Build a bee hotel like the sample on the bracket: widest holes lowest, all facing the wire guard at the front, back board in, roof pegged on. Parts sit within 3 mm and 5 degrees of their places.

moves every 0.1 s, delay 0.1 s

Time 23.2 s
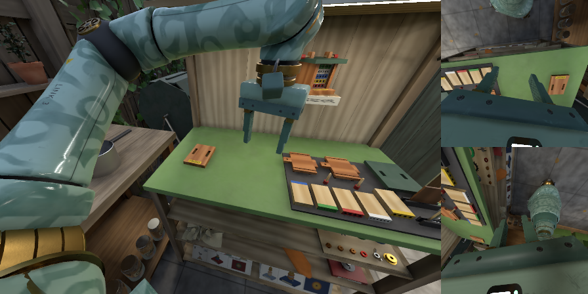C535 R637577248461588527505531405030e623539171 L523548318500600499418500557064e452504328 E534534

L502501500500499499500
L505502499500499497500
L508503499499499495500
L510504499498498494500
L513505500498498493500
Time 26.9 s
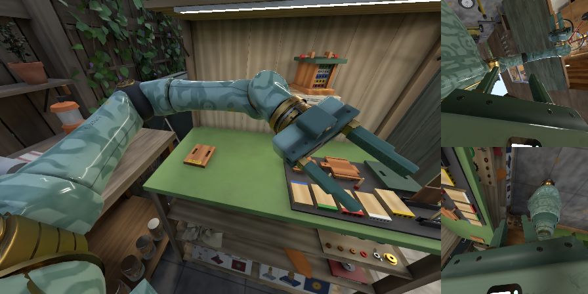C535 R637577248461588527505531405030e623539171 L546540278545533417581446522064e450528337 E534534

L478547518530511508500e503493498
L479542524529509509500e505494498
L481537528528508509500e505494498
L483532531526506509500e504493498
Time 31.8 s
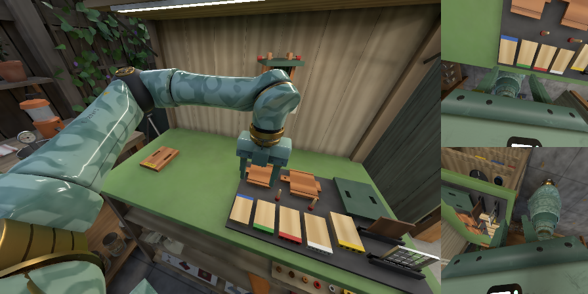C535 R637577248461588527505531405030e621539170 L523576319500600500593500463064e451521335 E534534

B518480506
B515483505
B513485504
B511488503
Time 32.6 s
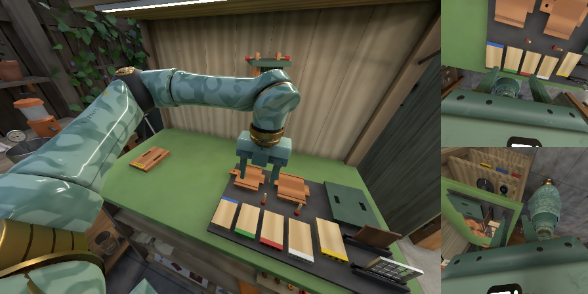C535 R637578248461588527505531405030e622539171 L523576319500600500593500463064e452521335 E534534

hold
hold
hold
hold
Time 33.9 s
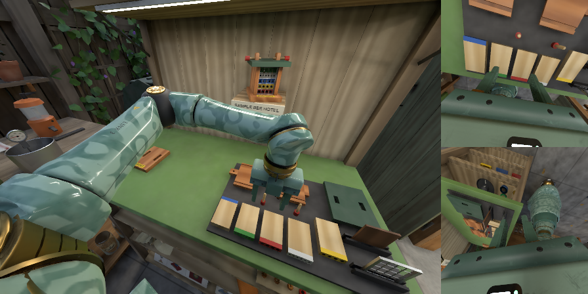C535 R637577248462588527505531405030e623539171 L533595312499600500593501463064e464531336 E534534

L515531490
L510523492
L505515496
L502511499
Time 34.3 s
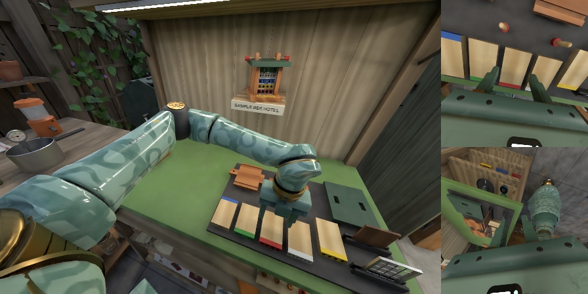C535 R637577248462588527505531405030e623539171 L539607308499600500593500464064e472539335 E534534

L500506500
hold
hold
hold
L498503497
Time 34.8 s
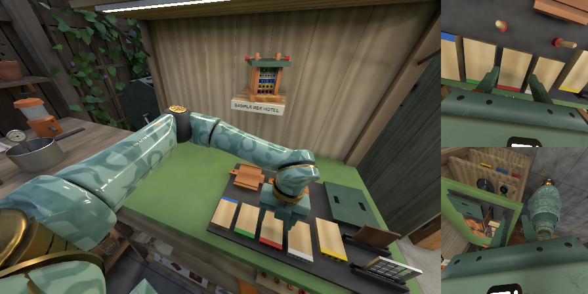C535 R637577249461588527505531405030e623539171 L539609308500600500593500463064e473541335 E534534

L496508495499501501500
L496512496
L498514498
L499513499
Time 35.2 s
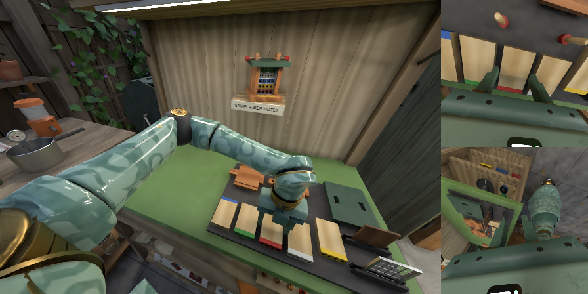C535 R637577248461588527505531405030e623539171 L538613307499600499593501463064e473543335 E534534

L499511499
L499506499
hold
hold
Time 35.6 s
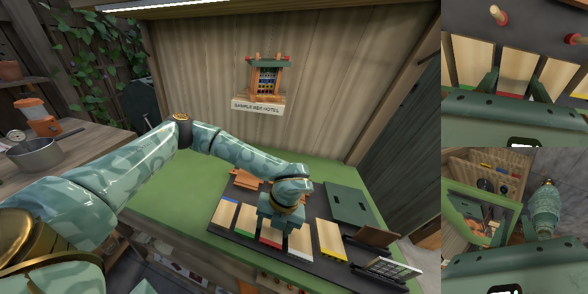C535 R637577248461588527505531405030e623539171 L537617306499600499593500463064e473546335 E534534

L500500500500500500460
L500500500500500500460
L500499500500500500460
L500499500500500500490
L499498500500500500490
L499493499500500500490
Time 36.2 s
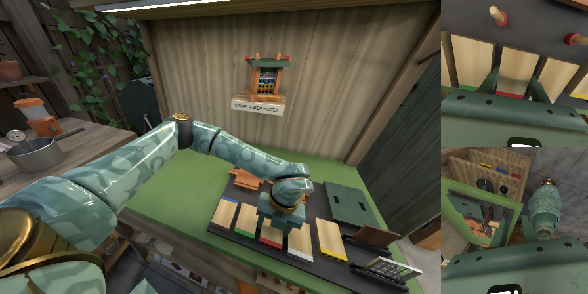C535 R637577248461588527505531405030e623539171 L538617306499600499593501463059e473546335 E534534

L500485499
L500472500
L498462501
L491461505
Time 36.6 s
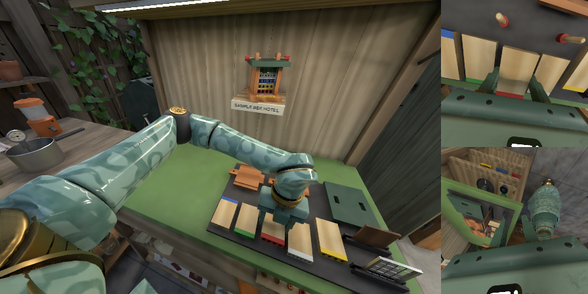C535 R637577248461588527505531405030e623539171 L538609307499600499593500463059e473542335 E534534

L483466511
L470479520
L460492528500501500500
L453501534
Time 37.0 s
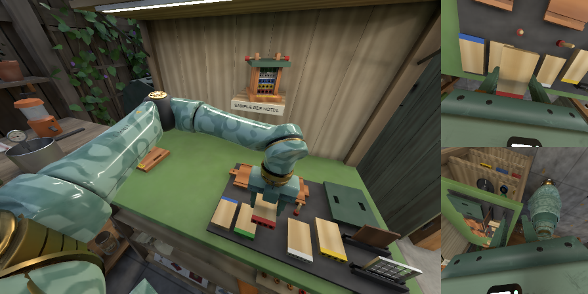C535 R637578249461588527505531405030e622539171 L528597313499600499593500462059e463534337 E534534

L449504536
L448504536
L448505536500501501500
L447505537
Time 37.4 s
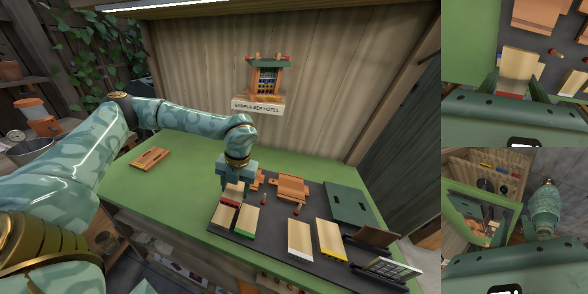C535 R637577248461588527505531405030e623539171 L507599328500600499592500462059e439534338 E534534

L447505537
L448504537
L448504537501501501500
L447505537
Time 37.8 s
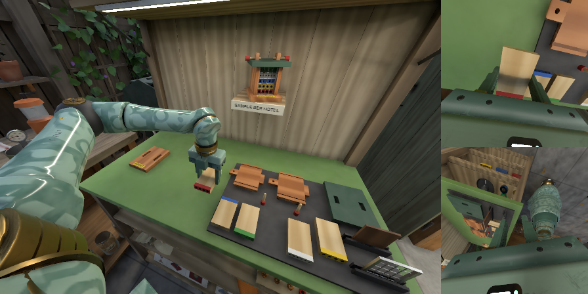C535 R637577248461588527505531405030e623539171 L486601344500600499592500461059e417536333 E534534

L447505537
L447505537
L447505537500501501500
L447505537e483502488
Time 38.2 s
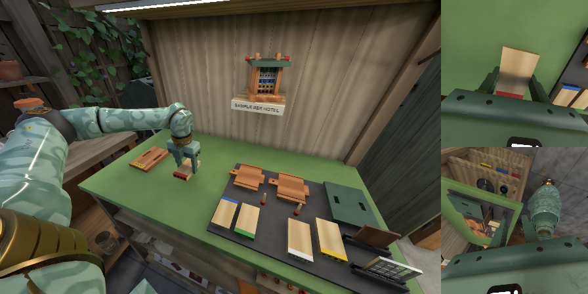C535 R637577248461588527505531405030e623539171 L464603360500600499592500460059e403539325 E534534

L447505537e487500490
L447504537
L447504537501501501500
L447505537
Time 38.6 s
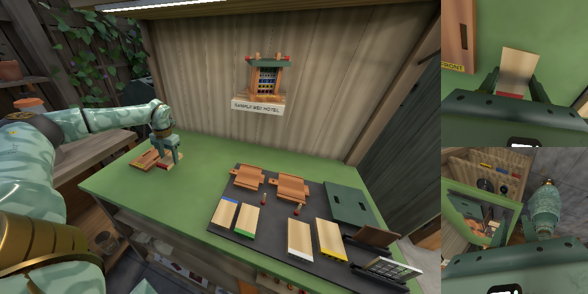C535 R637577248461588527505531405030e623539171 L442605375500600498591499459059e397540321 E534534

L448504537
L449504536501501501500
L453504533
L462503526
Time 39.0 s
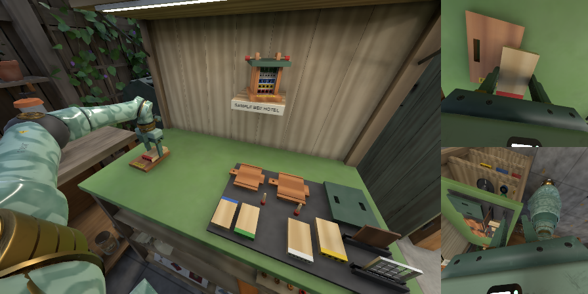C535 R637577248462588527505531405030e623539171 L421607390500600498591499458059e399541322 E534534

L473503519
L485507511
L493510505
L498506502501500501500
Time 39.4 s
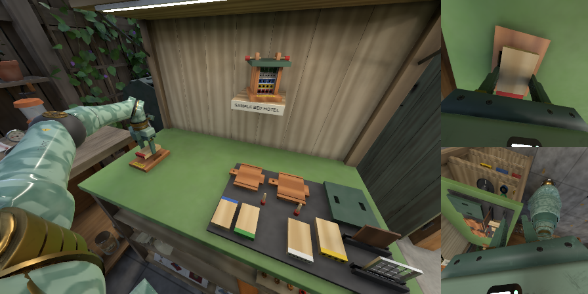C535 R637577248462588527505531405030e623539171 L412609397500600498591499458059e405542327 E534534

hold
L500499500
hold
L500500500
L501503500
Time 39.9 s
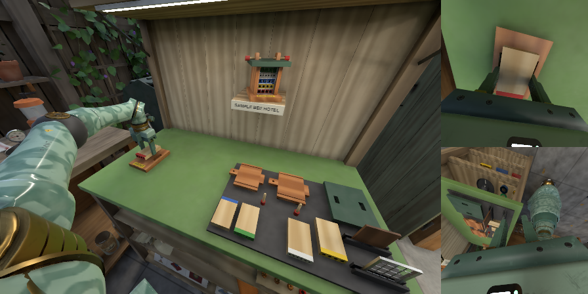C535 R637577248462588527505531405030e623539171 L411610398499600499591500458059e406543327 E534534

L503507501
L503509502
L503509501
L502507500
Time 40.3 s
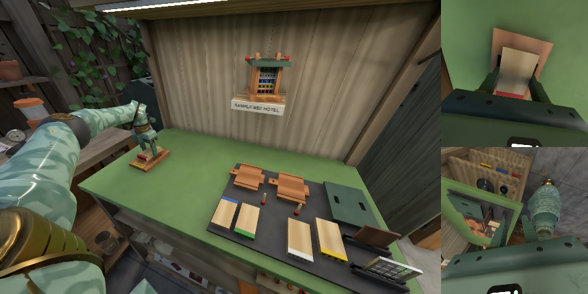C535 R637577248462588527505531405030e623539171 L412613398499600499591500458059e407544328 E534534

L501504500
hold
hold
hold
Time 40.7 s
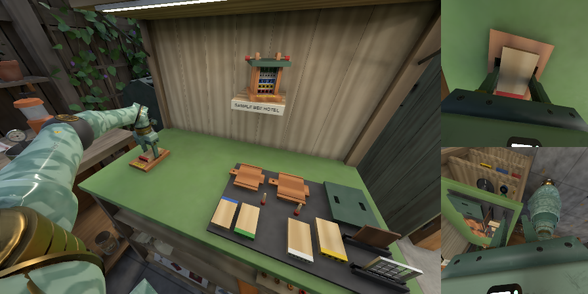C535 R637577248462588527505531405030e623539171 L413615398499600499591500458059e408545328 E534534

L499500499500500500513
hold
hold
L500499500
L500496500
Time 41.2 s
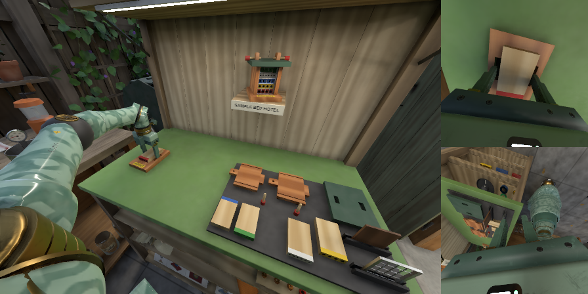C535 R637577248462588527505531405030e623539171 L413615398499600499591500458072e408545328 E534534

L500489500
L501481498
L505474496
L514475490
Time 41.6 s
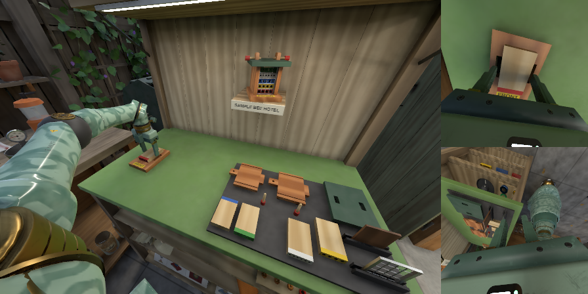C535 R637577248461588527505531405030e623539171 L413611398499600499591500458072e407543328 E534534

L526482483
L538487476
L547489471499499499500e489494492
L552489467
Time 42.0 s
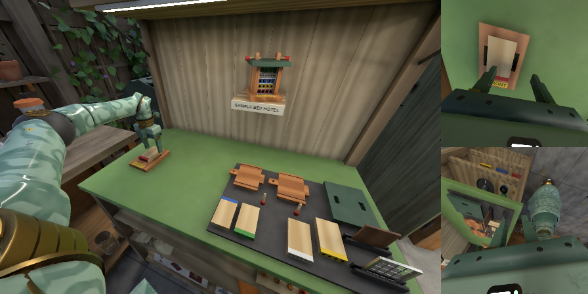C535 R637577248461588527505531405030e623539171 L423603392499600499590501457072e401540324 E534534

L554490466
L554491466
L554492466
L555493465499499499500
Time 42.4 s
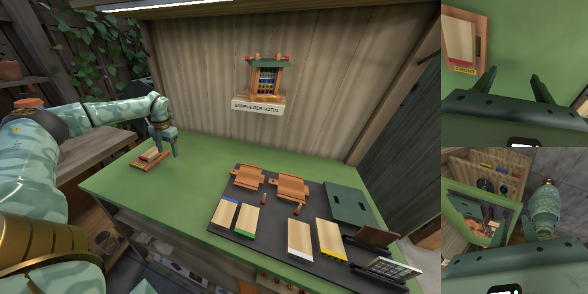C535 R637577249461588527505531405030e623539171 L445599378499600499591501458072e400538322 E534534

L555494464
L555495465e522491514
L555496465e526490515
L555497466499499499500e531491516
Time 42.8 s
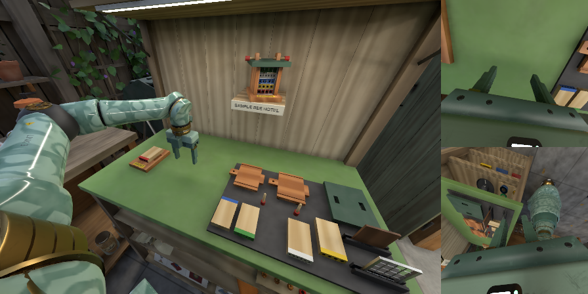C535 R637577249462588527506531405030e623539171 L468596363499600499591501459072e406536327 E534534

L555499466
L556499465
L556501465
L556501466500499500500
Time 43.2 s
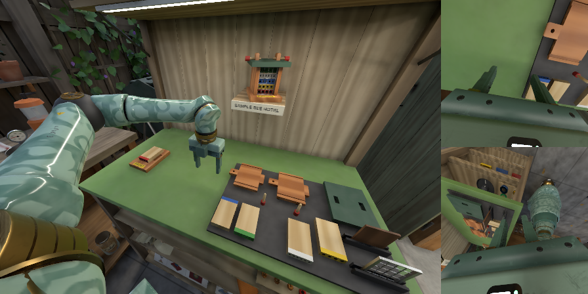C535 R637578249462588527506531405030e623539171 L491595349499600499592501460072e421533334 E534534

L556503466
L556504467
L556505467
L556506466
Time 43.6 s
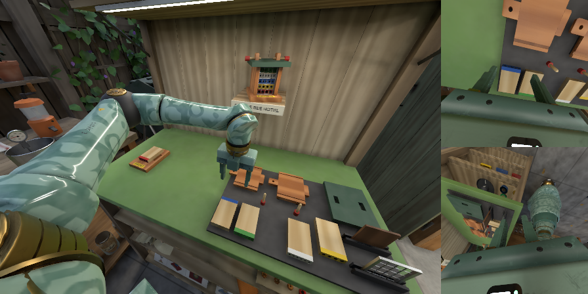C535 R637578249462588527506531405030e623539171 L514596335498600500592501461072e443533338 E534534

L556506466499499499500
L556508466
L556509466
L555510466
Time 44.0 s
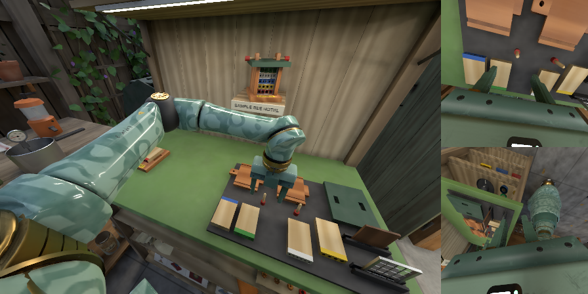C535 R637578249462588527506531405030e623539171 L537599321498600499592501462072e467535336 E534534

L555511466500499499500
L555512467
L553512469
L546511472
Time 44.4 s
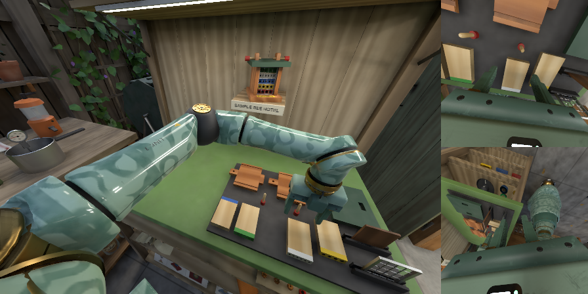C535 R637578249462588527506531405030e623539171 L560603307498600499593501463072e491539326 E534534

L535509478501500498500
L523509485
L512511493
L504509497
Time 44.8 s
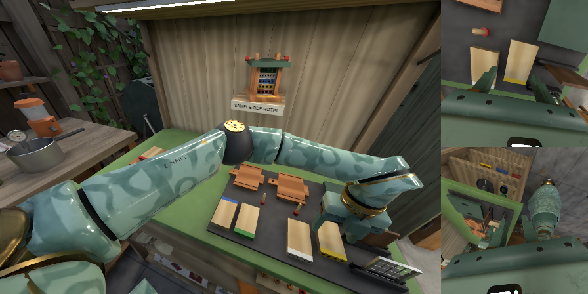C535 R637578249462588527505531405030e622539171 L575607298499600500593501463072e505542314 E534534

L501505499
hold
hold
hold
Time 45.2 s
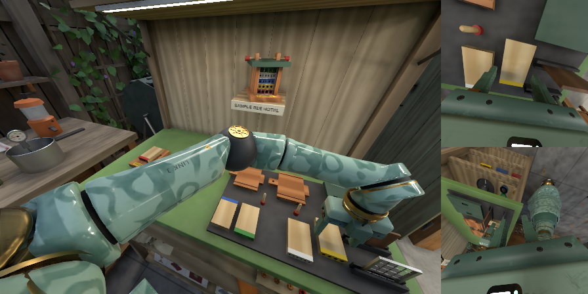C535 R637578249461588527505531405030e623539171 L576610297499600500593500463072e506544313 E534534

L499503499
L499508498
L499512499
L500514499
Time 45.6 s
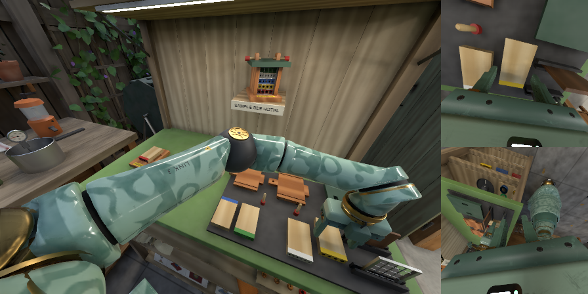C535 R637578249461588527505531405030e623539171 L576612297500600499593500463072e506545313 E534534

L500513500
L499510500
L499506500
hold
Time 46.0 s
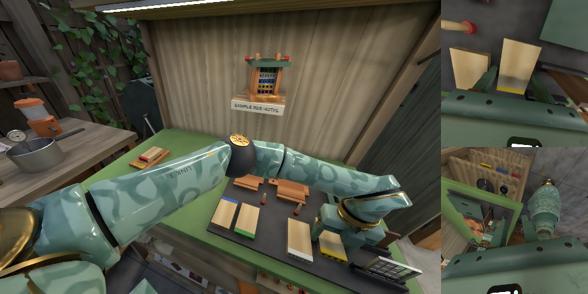C535 R637578249461588527505531405030e623539171 L576617297499600499593500463072e507549312 E534534

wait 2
L499499500500500500460
L499499500500500500460
L500499499500500500460
L500499499500500500490
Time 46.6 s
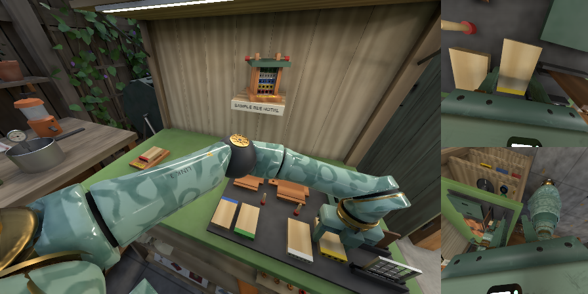C535 R637578249461588527505531405030e623539171 L576618297499600499593500463059e507549312 E534534

L500496500500500500490
L499490500500500500490
L499479500
L499466499
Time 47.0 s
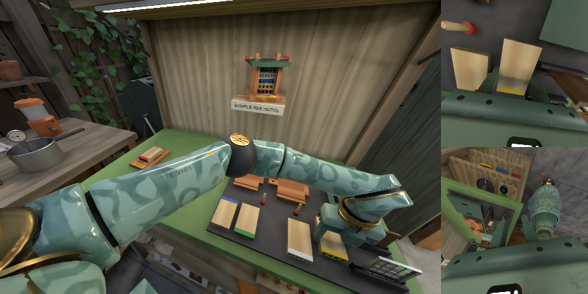C535 R637578249461588527505531405030e623539171 L576616297499600499593500463059e507548312 E534534

L495460502
L488461506
L477470513
L464481520
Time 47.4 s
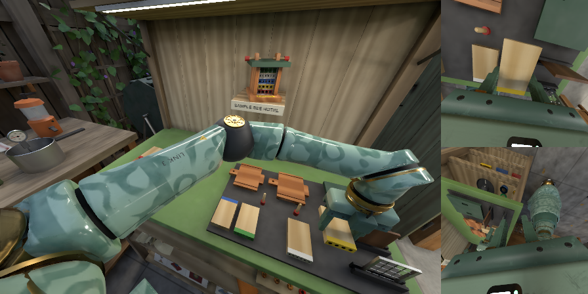C535 R637578249461588527505531405030e622539171 L574601298500600500593500463059e504538315 E534534

L455491526499500501500
L449497530
L446499532
L445500532500501501500
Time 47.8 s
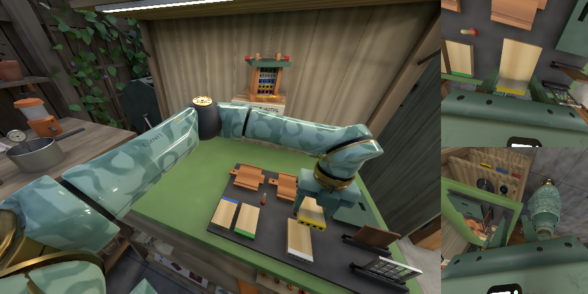C535 R637578249461588527505531405030e623539171 L556596309500600499593500463059e487534328 E534534

L445500532
L446500531
L446501532
L445501532500501500500
